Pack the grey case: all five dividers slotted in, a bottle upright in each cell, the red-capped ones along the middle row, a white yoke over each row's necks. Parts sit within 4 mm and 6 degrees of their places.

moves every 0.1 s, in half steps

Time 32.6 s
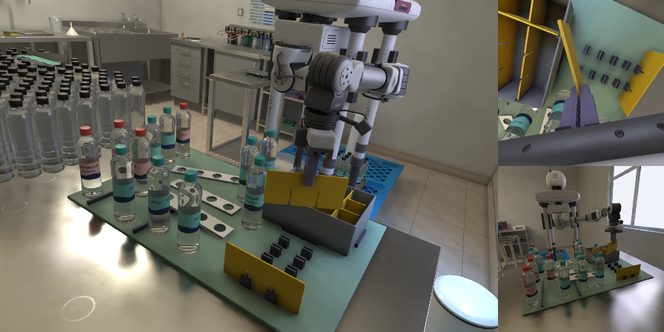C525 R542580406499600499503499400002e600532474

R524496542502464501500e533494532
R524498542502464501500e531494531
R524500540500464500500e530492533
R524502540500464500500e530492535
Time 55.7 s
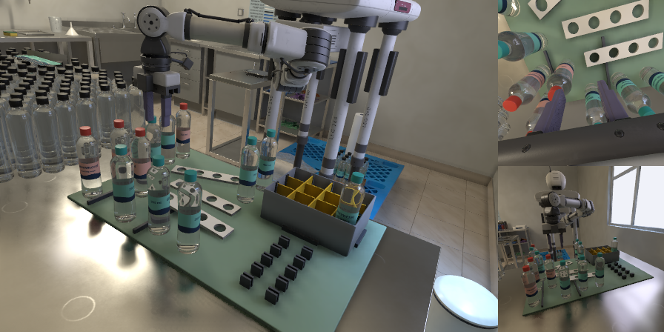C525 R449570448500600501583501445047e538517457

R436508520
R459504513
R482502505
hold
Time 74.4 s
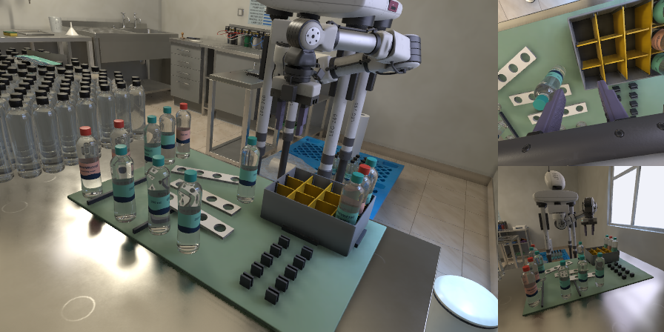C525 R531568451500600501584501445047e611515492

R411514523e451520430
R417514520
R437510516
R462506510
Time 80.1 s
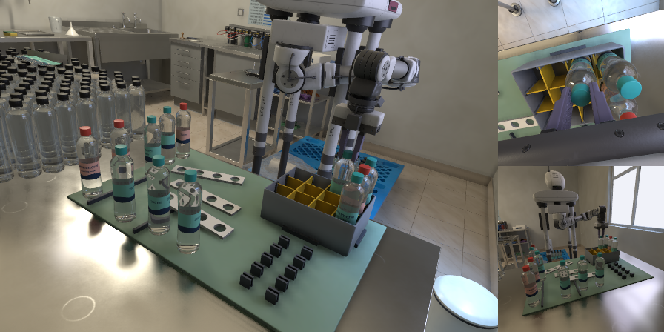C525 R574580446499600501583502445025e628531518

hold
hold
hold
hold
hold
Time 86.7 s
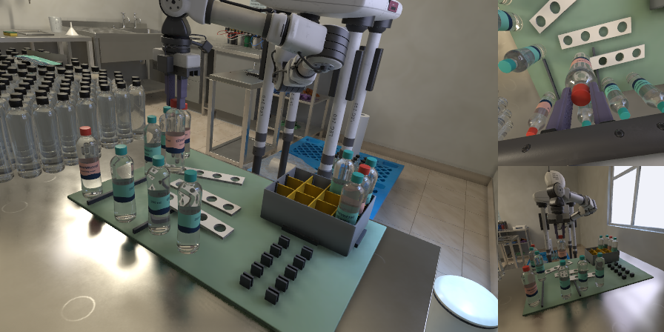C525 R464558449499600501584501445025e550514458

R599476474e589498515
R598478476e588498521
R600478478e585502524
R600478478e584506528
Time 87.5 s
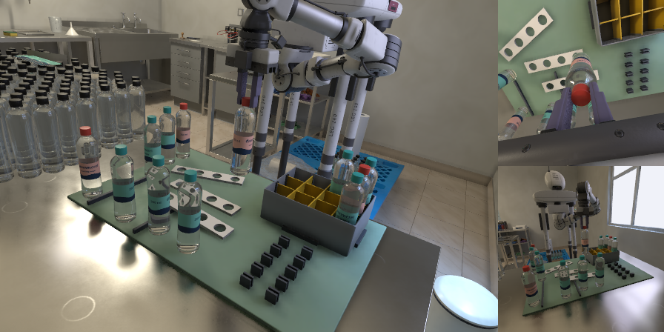C525 R508550440499600501583501445025e587516469

R602494483e571512545
R602498483e569492559
R602502485e566492562
R603504489e560510554
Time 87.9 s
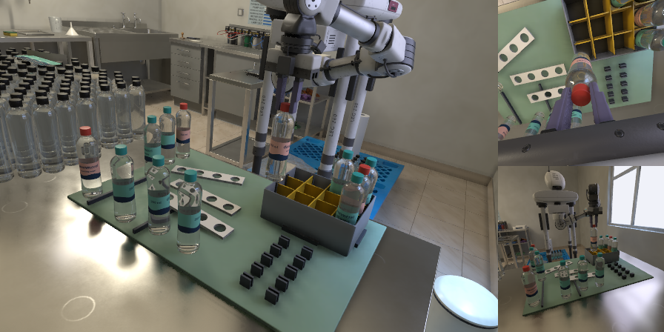C525 R531550437499600500583501445025e602517481

R603504489e554504559
R603504489e548490565
R600506491e543498560
R596506492e538514548
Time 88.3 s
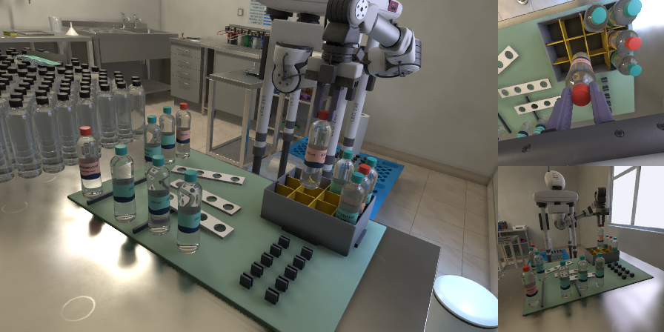C525 R553552435499600500583501445025e613518494

R589506494e532516542
R568502496e520496539
R542500497e510478532
R519498499e503480519
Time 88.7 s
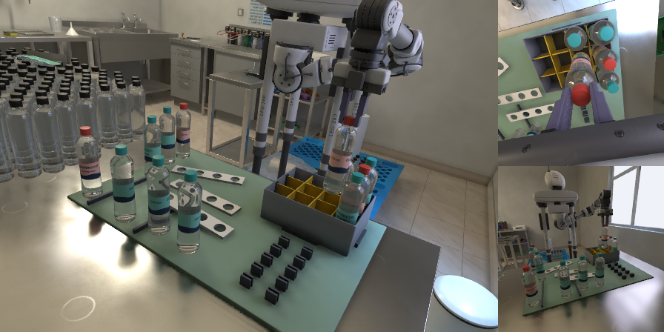C525 R566553434499600500583501445025e618518502

hold
R500498500
hold
R500498500
R500508500
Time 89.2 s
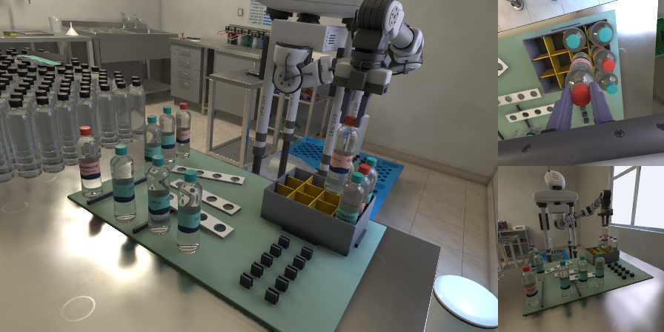C525 R566553433499600500583501445025e618517503

R500518500
R500524500
R499528502
R499530502
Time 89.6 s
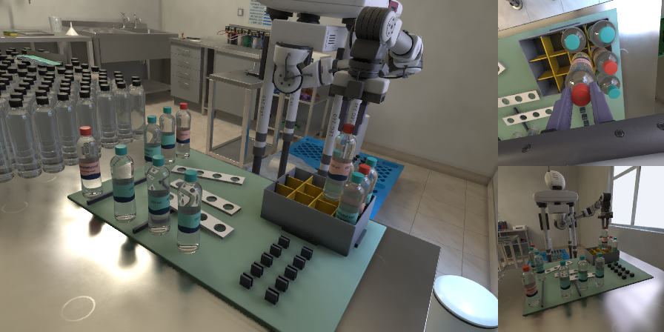C525 R566559433499600500584501445025e620520503

R500532500e506512502
R500540500e506514502
R500550500e506522500
R500556500e508528500
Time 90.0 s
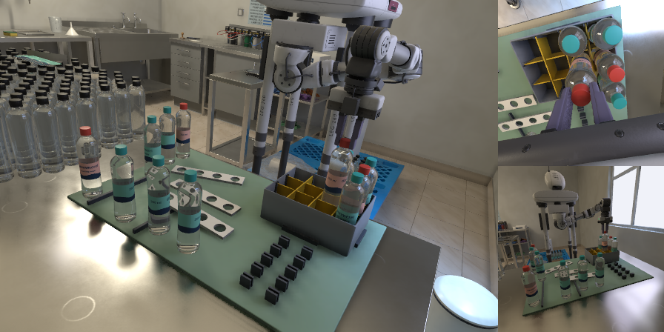C525 R566569433499600500584501445025e621524503

R500556500e507530498
R499544502e504520499
R499530502502500501522e504512501
R499514502
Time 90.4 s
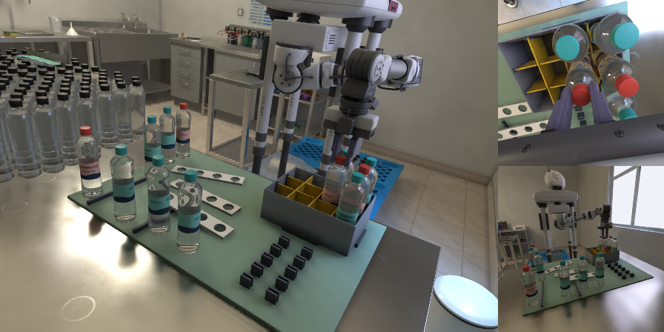C525 R566579434499600501584501445025e622529503

R500502500
hold
hold
hold
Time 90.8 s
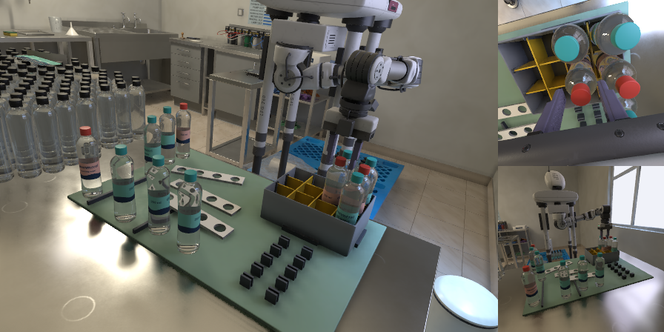C525 R566579434499600501584501445047e622529503

hold
hold
R500486500
R498468499
R488456497
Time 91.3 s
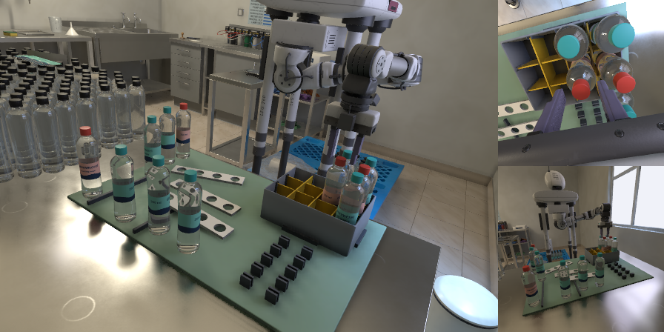C525 R565575433499600501584501445047e622528503

R476452491e484472483
R452462480e471470463
R430476470e460478443
R413486463e452482435
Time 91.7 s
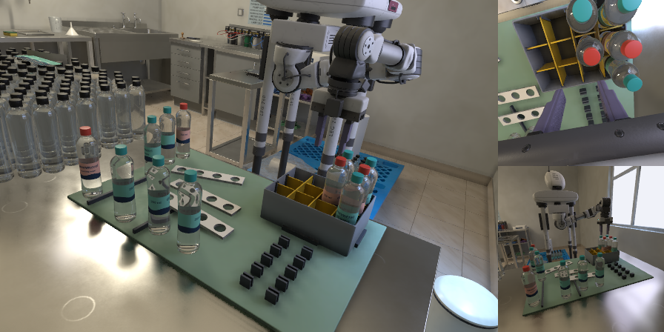C525 R553568428499600501584501445047e616523495

R407490461e443484430
R405490463e440488433
R405492463e435492434
R405496461e432490439
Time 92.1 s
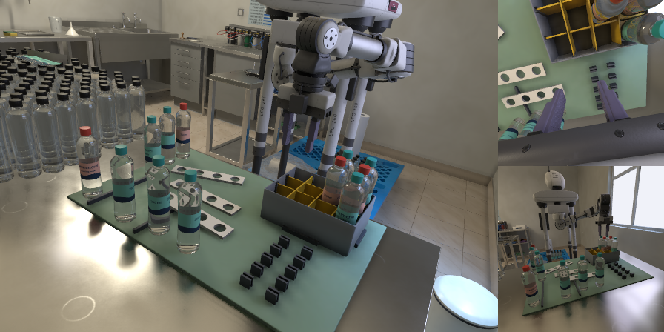C525 R535566421499600502584502445047e602520479

R407498461
R405500461
R405504461498500501500
R405508463e419502454
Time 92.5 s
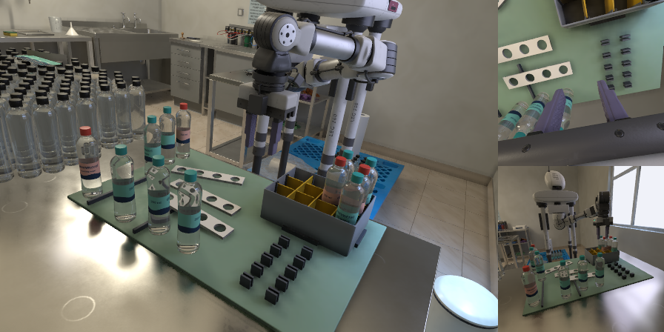C525 R512566411499600501584502445047e585520467

R407510461e414504457
R407510461e409506460
R407514461e408510466
R410514464e408512472
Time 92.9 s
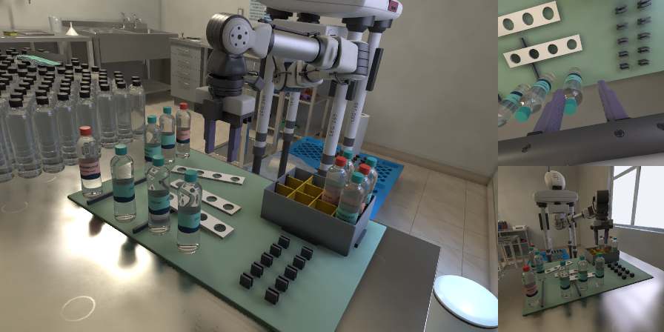C525 R491569403499600501584502445047e565521458

R420514467e415514478
R441510475
R463508483
R484504491
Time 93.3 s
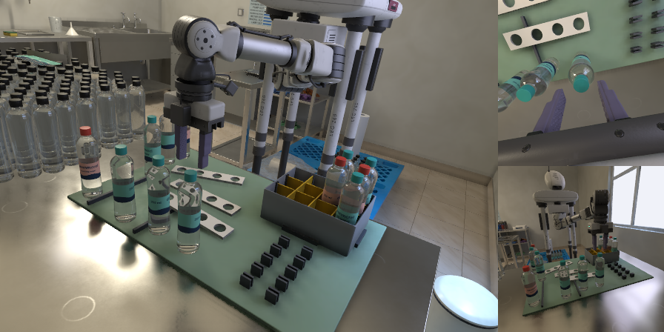C525 R480571398499600501584502445047e550523454

hold
hold
hold
R501516498
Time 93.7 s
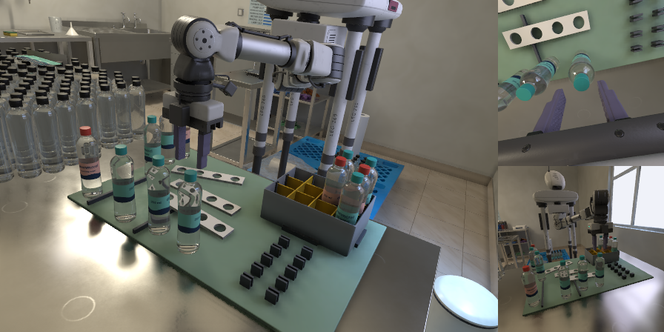C525 R479571398499600501584501445047e549524454

R501532498
R500542500
R499542502500500500460
R502528501500500500460
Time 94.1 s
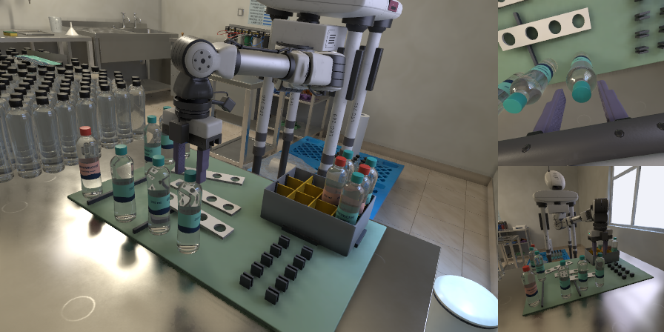C525 R479580398499600501584501445047e551528453

R500514500500500500460
R500504500
R500500500500502500460e498492501
R500500500500500500471
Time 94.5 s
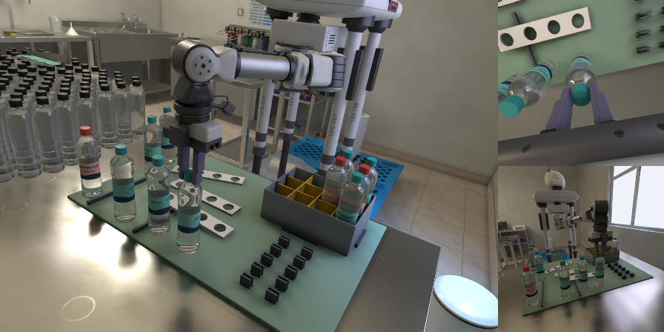C525 R480581398499600501583502445025e551528453

hold
hold
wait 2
R500484500
R502466501
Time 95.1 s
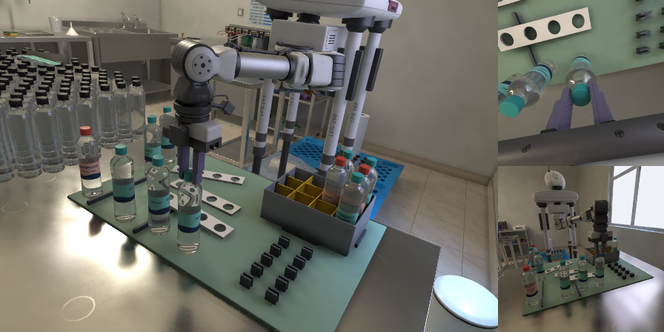C525 R480580398499600501584501445025e551528454

R510444503
R523432506
R550436514e545462517
R571448520
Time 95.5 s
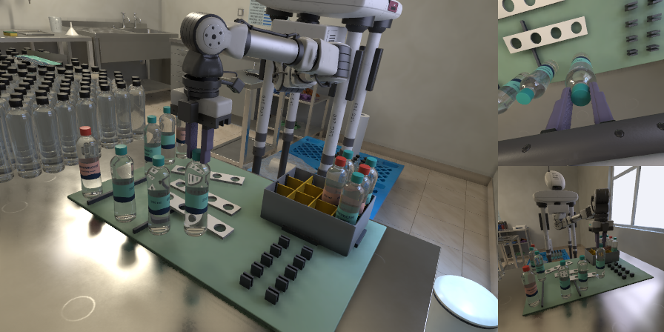C525 R485568400499600501584501445025e555522456

R589456525
R592458528
R594462528e583478536
R596464529e580478541
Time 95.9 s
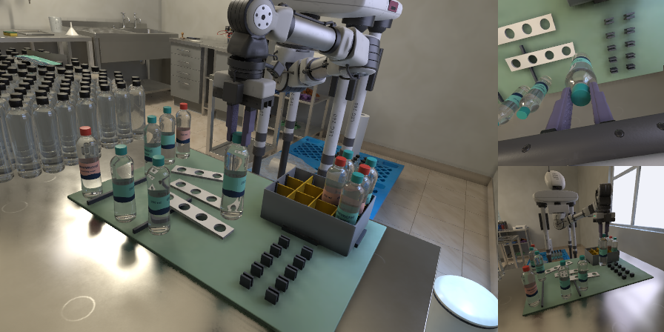C525 R505559405499600500584501445025e573517462

R598466528e577482544
R598470528e574488546
R598472528e573490550
R598476530e569494551
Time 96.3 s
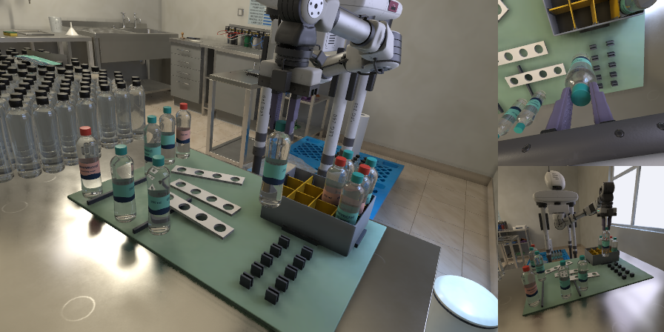C525 R526553412499600500584501445025e590514472

R600486530e568500554
R600498528e565506556
R594504527e560510554
R585508524e552512550
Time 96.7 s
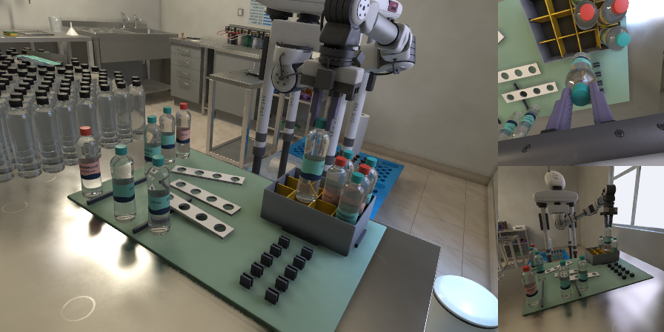C525 R547552418499600500584501445025e605515485

R564508518e537510537
R542504512
R519500507
hold
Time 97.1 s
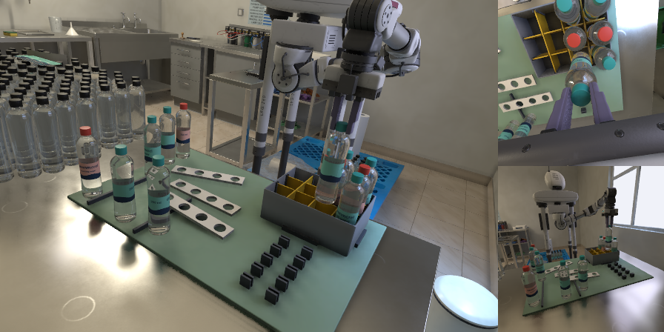C525 R557554421499600500584501445025e611517491

R500498500
hold
hold
R500506500
R500518500
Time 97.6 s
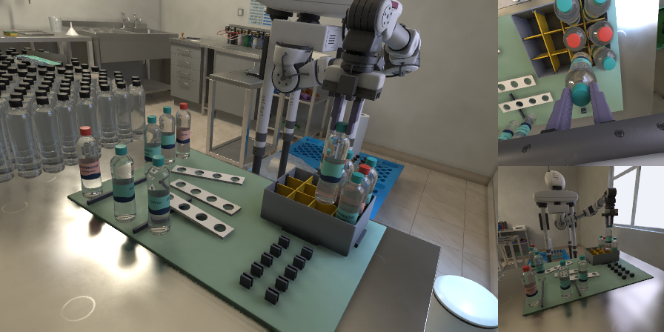C525 R557554421499600500584501445025e611517490

R500526500
R500528500
R499530502
R499532502e506512502
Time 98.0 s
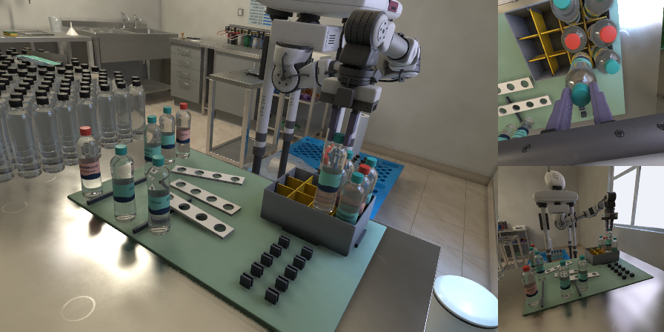C525 R557561421499600500584501445025e612521490

R500540500e506514502
R500548500e508522500
R500556500e510528501
R500556500e508526500
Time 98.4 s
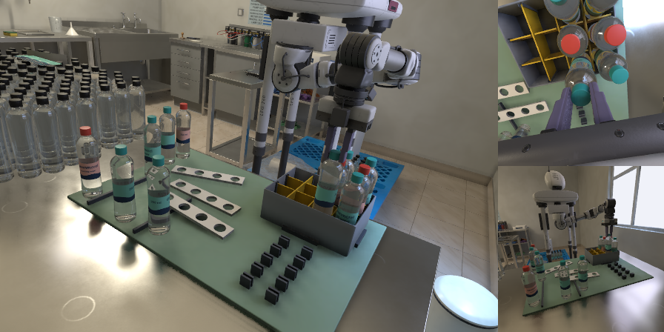C525 R557572421499600500584501445025e614526490

R499544502e504520499
R499530502500502500522e502514499
hold
R500500500
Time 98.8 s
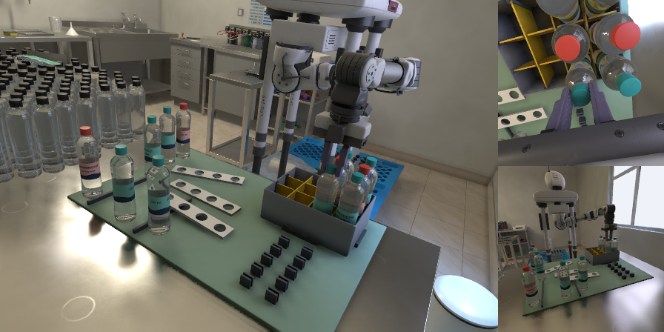C525 R557580421499600500583501444025e615529490

hold
hold
hold
hold
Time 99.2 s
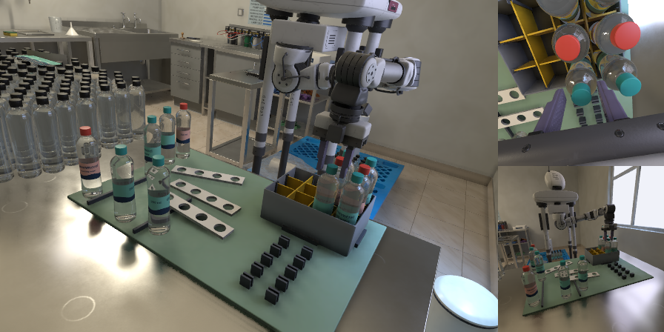C525 R557579421499600500583501444047e615529490

hold
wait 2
R500484500
R498466499
R492454500
